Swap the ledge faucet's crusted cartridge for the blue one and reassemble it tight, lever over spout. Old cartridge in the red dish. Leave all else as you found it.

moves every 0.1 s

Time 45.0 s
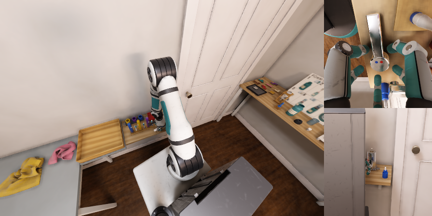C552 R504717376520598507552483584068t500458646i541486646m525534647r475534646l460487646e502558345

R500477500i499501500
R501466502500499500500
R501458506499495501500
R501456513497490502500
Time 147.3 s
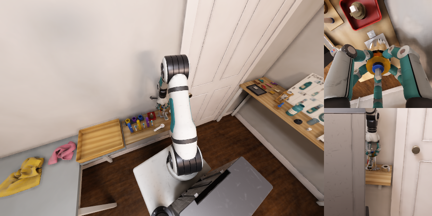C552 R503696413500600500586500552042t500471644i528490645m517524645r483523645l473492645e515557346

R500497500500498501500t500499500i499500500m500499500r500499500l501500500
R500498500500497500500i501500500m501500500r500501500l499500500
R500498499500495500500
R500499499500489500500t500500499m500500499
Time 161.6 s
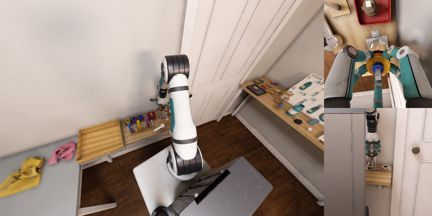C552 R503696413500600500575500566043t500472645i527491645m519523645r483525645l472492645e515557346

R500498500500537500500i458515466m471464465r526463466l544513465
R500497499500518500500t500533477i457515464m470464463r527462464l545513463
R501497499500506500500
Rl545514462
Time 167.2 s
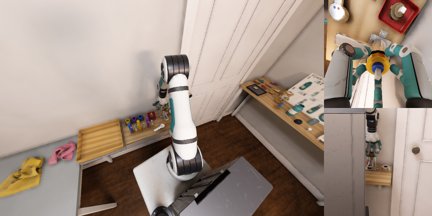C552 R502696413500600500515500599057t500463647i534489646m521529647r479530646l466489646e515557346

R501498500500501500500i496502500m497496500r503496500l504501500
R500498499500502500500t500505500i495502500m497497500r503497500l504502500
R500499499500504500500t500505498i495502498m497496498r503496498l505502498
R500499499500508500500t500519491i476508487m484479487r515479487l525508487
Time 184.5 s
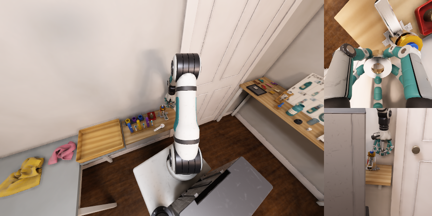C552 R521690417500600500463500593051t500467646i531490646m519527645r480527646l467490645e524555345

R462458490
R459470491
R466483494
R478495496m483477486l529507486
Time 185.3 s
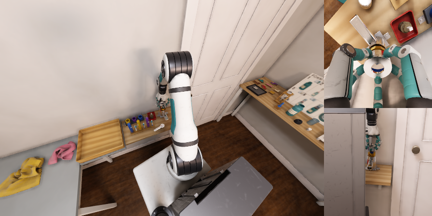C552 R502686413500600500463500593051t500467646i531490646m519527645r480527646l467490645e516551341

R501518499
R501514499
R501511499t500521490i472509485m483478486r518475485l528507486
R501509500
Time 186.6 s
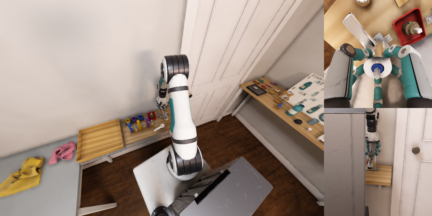C552 R502695413500600500463500593051t500467646i531490646m519527645r480527646l467489645e515557346

hold
hold
R501500498t500520491i474508487m484479488r517477486l527506488
R501501498501499500500t500509496i487504495m492490495r508489495l513503495
Rt500499500i499500500m500499500r500500501l500500501
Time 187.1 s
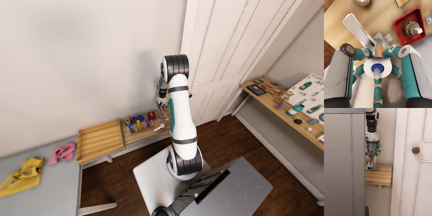C552 R502695413500600501463500593051t500466646i531490646m519527645r480527646l467489645e515556346

Ri501500500m501500500r500501500l499500500
Rt500499500m501500500
Rm500501500r500500499l500500499
Rt500499500i501499500m500501500r499501500l499500500
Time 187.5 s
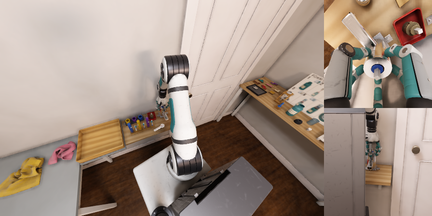C552 R502696413500600501462499593056t500464646i533490646m521529646r479529646l465489646e515556346

Rt500495500i506498500m503504500r497504500l495498500
R501495499t500493500i508497500m504505500r496505500l494498500
R501488499500501500500t500495500i506498500r497504500
R501477497500502500500m502502501l499499501
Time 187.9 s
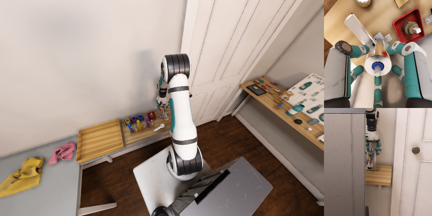C552 R502692413500600501463500593067t500458646i540487646m524533646r475534646l460487646e515555345

R500470495500503499500t500500501l500500501
R500470488501507498500
R500474480502512497500
R499483470503518496500
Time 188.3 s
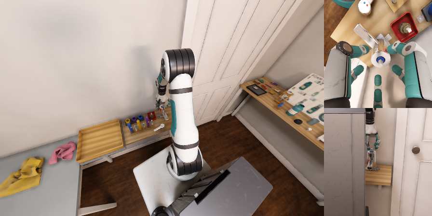C552 R502681408503600502473499596068t500458647i540487646m525534647r475534646l460487647e515547336

R499494463504523495500
R499506461505525495500
R500515461506526495500
R500523463506524496500
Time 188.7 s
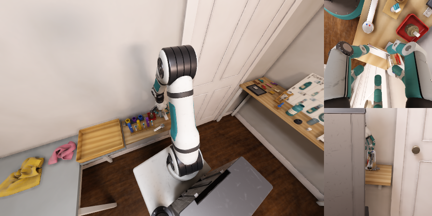C552 R502684390514599508514490599068t500458647i540487646m525534647r475534646l460487647e513541327

R500529466506521496500
R500536471505518497500
R500541477505515498500
R501540484504511499500
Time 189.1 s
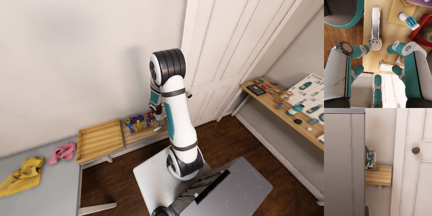C552 R502701379520597511537482591068t500458647i540487646m524534647r475534646l460487647e507546332

R501532491502506500500
R501521496
R501513498500501500500
R501507499
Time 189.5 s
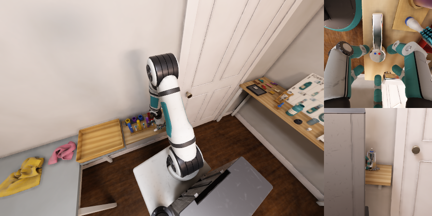C552 R502710377521597511540481589068t500458647i540487646m524534647r475534646l460487647e503553339

hold
R501500500
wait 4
R502499500
hold
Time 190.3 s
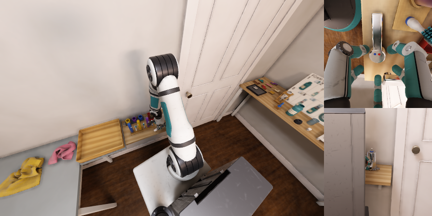C552 R503710377521597511540481589068t500458647i540487646m524534647r475534646l460487647e503553339

hold
hold
R501503499501500501500t500504500i497500501m498497500r502498501l504501500
R501508499i496501501r503497501
R502513499501500502500i496501500m498497500r503496500l504501500
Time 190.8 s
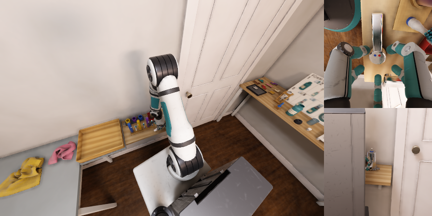C552 R503712377520597512540480589063t500461647i539487647m523532647r476533647l462488647e503554341

R501515499502500502500t500505498i494502498m496495498r503495498l506502498
R502512498501500502500t500501500i498501500m499499500r501498500l501500500
R501508499501500502500
Ri501500501
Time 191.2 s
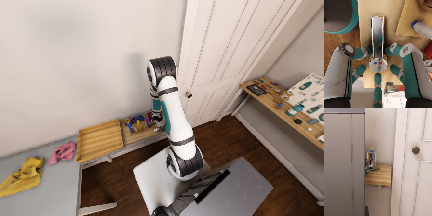C552 R503718377517598514541480589057t500463646i535489647m521529646r478530647l465489646e502558344

Rt500499500
hold
R501500499
hold
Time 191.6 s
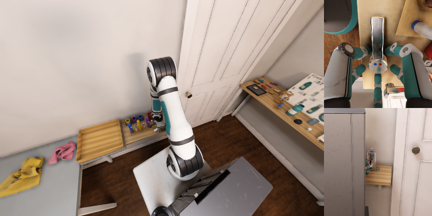C552 R503718377517598514541480589058t500462647i535489647m522530647r478530647l465488647e502558344

hold
Rt500502500i498501500m499499500r502498500l502501500
Rt500505500i495502500m497496500r504495500l505502500
R500499500t500508500i491503500m495493500r505493500l508503500
Rt500510500i489503500m494491500r506491500l510503500
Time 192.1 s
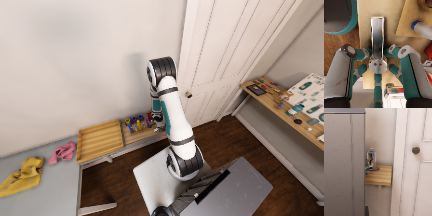C552 R503718377517598514541480589047t500468647i530491647m519526647r482525647l470490647e502558344

Rt500510500i494502500m496494500r504495500l507502500
Rt500505500i494502500m497495500r504495500l505502500
Rt500505498i492502496m496494497r505493496l506502497
R501499499t500515492i476506487m486482488r515479487l521507489
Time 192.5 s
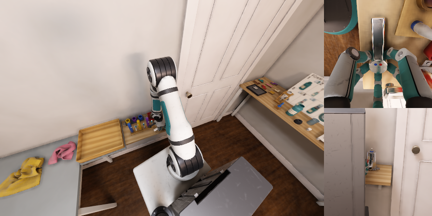C552 R503718377517598514541480589036t500473647i525493647m516520647r485521647l476492646e502558344

R501494499t500525484i464510475m479472476r522470474l532511477
R500486499t500527483i462510472m477470474r523469472l535513474
R500475500t500524485i465509475m479474477r522472476l530513478
R501466500499499500500t500517491i472507483m484480485r517479485l522510486
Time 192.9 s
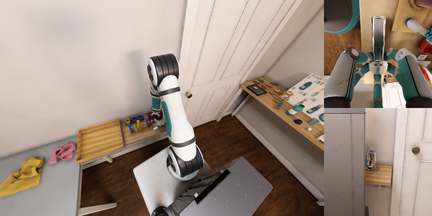C552 R503712377517598514541480589032t500476645i524494646m515519645r485519645l479492645e504554340

R502462504498495500500t500520488i468507479m481477481r520476481l525511483
R501461508498490500500t500523486i464509475m479473477r522473477l530512479
R501465513497485500500t500525484i462509472m477471474r523471474l532513476
R501471518495480499500
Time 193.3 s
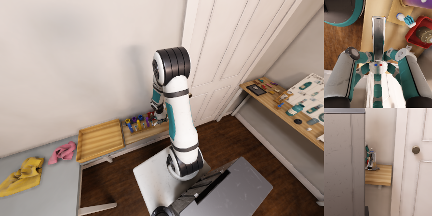C552 R503694382515598513524484596032t500476645i524494646m515519645r485519645l479492645e509544329

R501474521494477499500r524471474
R501477524495474500500t500525485l531513477
R502480526495471500500
R502482528494468500500
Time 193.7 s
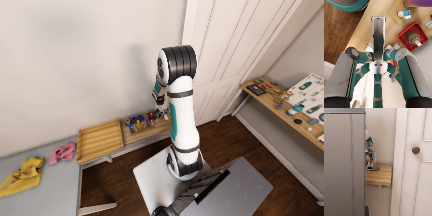C552 R503685393511599510484492598032t500476645i524494646m515519645r486519645l479493645e513542327

R501485529494466500500
R501488530495465501500
R502491531495464501500
R502494531496465501500
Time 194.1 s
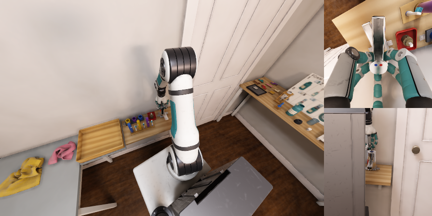C552 R503680406505600506436499577032t500476645i524494646m515519645r486519645l479493645e515544332

R501498525497472502500
R501500517499480501500
R501502510500487501500i462508472m477472474r525472474
R501503504500493501500
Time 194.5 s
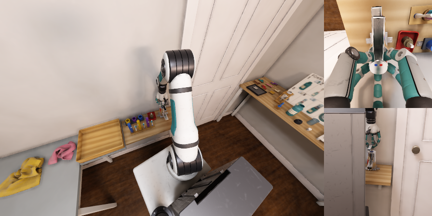C552 R503681413502600504418499557032t500476645i524493646m515519645r486519645l479493645e516548337

R501502501500497500500
hold
hold
hold
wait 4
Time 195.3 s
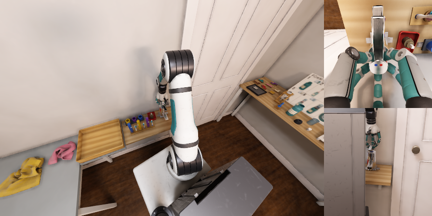C552 R503682414502600504417499556032t500476645i524493646m515519645r486519645l479493645e516549338

R500499499499500500500
R501499499498500501500
R501500499497499502500
R502502499i461507472m476472474r525472474l530513478
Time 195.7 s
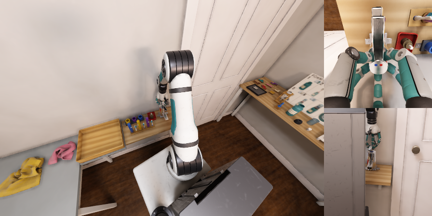C552 R503682413501600502417500556032t500476645i524493646m515519645r486519645l479493645e516550339

R501503499499500501500
R501503499
R501504499
R500506499
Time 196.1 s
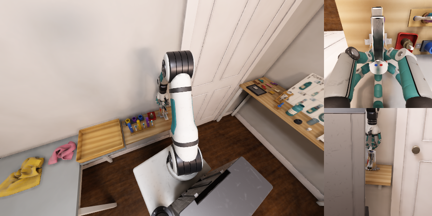C552 R503683414500600501417499555032t500476645i524493646m515519645r486520645l479493644e516550340

R500508499
R500508499
R501504498
R501503498
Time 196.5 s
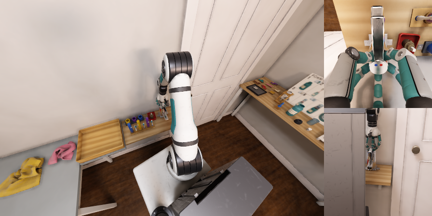C552 R503686413500600501417500555032t500476645i524493646m515519645r486520645l479493644e516552341

R500504498
R500505498
R500508498t501524485m475473474
R500510498
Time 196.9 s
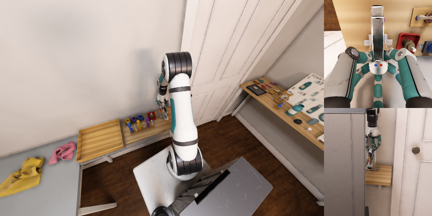C551 R503687414500600501417499556032t500476645i524493646m515519645r486520645l479493644e516552343

R501512498t500525485i463511473m478471475r521470474l532511476
R501514498
R501516498
hold
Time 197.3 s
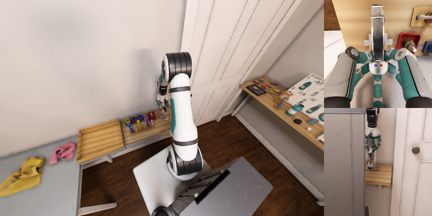C551 R503687415500600502417499555031t500476645i524493645m515518645r486518645l479493644e515553344

R500500501500500500500
hold
hold
hold
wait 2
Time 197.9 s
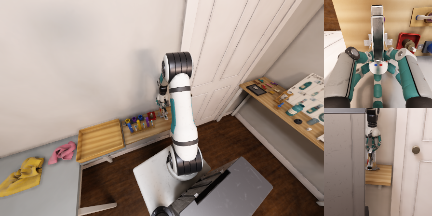C552 R503687414500600501417499555031t500476645i524493646m515518645r486518645l479492644e516552342

R501499500500500500500
hold
hold
hold
R501499499500500500500
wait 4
R501500500t500513493i479506489m487484490r512484490l518506490
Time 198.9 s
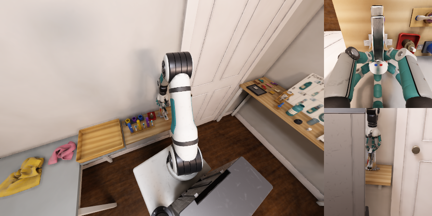C552 R503687414499600501417499555031t500476645i524493646m515518645r486518645l479493644e516552342

R500501500501500500500t500499500i499500500m500499500r500499500l501500500
Ri500500501m500501500r499500500l499500500
R501502500i500500499
Rt500500499i500500499m500500499r500500499l500501499
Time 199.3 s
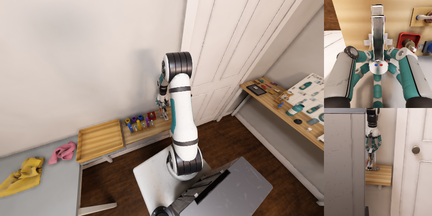C552 R503687414499600501417499555036t500474645i527492647m517520646r484519645l477492645e516552342

Rm500500499r500501500l499500500
Rt500496500i503499500m502504500r498505500l495499500
R501500499t500489501i509497500m505509501r494510501l488497501
Rt500487501i510496500m506511501
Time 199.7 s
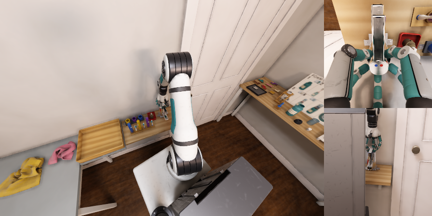C552 R503688414499600501417499555049t500466646i532491646m520525646r481525646l471490645e516552342

R501498498t500493501i507497500m504507501l492498502
R500494498i502498500l496499501
R500488499r499502501
R501478497501500500500i499500500
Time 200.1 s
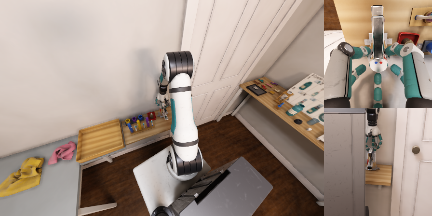C552 R503684414499600502417498555059t500462646i536488646m523530646r478530646l465489646e516551341

R503469494502500501500
R506461486505500502500
R509458477509500503500
R512461468512499505500
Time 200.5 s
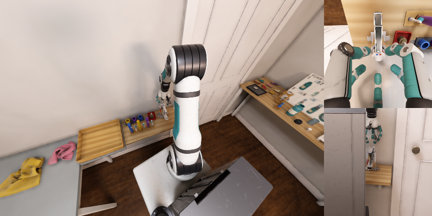C552 R506667407495599512417489554059t500462646i535488646m523530646r478531647l465489646e520540326

R514467463514499506500
R515475460516499506500
R515481460516499506500
R513488467513499505500
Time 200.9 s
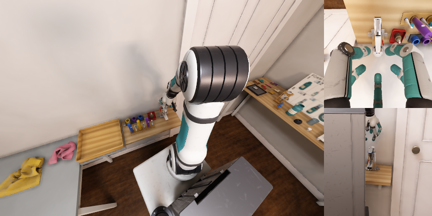C551 R512657391486593535418469548059t500462646i535488646m523530646r478531647l465489646e525530298

R510494476509500503500
R505498488505500502500
R502499497
hold
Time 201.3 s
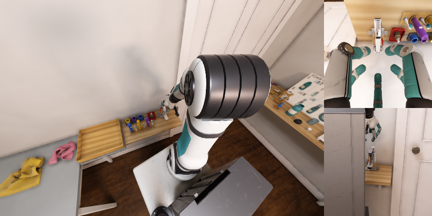C552 R513656386484590541419464546059t500462646i535488646m523530646r478531647l465489646e526529288

hold
hold
hold
hold
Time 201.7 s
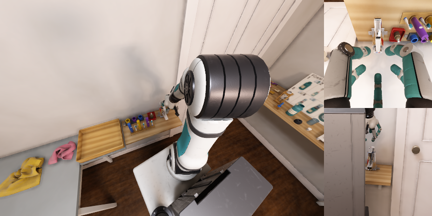C552 R513656386484590541419464546059t500462646i535488646m523530646r478531647l465489646e526529288

R500500500
hold
hold
R501500500
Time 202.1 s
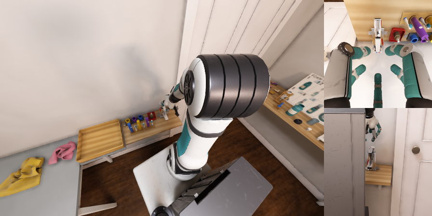C552 R513656386484590541419464546059t500462646i535488646m523530646r478531647l465489646e526529288

done
